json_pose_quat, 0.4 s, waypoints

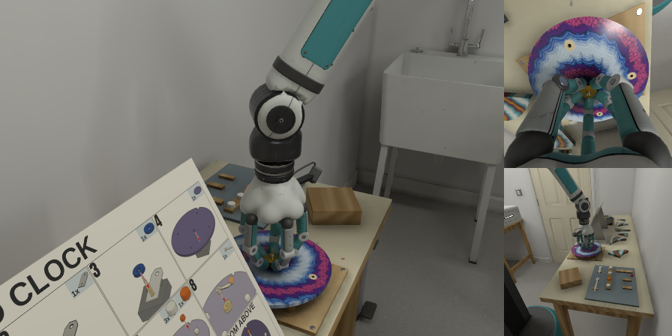R 485 331 53, 0 0 -100, -33 94 0, 21, tips 0 -18 147, 17 -5 146, 11 16 146, -10 15 147, -16 -5 146. Base. Camera 192 906 524, 45 -78 -43, -86 -50 1
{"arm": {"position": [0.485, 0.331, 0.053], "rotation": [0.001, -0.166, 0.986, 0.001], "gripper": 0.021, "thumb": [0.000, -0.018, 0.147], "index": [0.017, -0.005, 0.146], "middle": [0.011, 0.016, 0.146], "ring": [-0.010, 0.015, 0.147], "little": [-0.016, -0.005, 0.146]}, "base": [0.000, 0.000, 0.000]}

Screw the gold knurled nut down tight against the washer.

{"arm": {"position": [0.485, 0.332, 0.054], "rotation": [0.000, 0.250, 0.968, -0.001], "gripper": 0.006, "thumb": [0.000, -0.006, 0.140], "index": [0.003, -0.001, 0.138], "middle": [0.002, 0.003, 0.138], "ring": [0.000, 0.000, 0.138], "little": [-0.001, 0.000, 0.138]}}
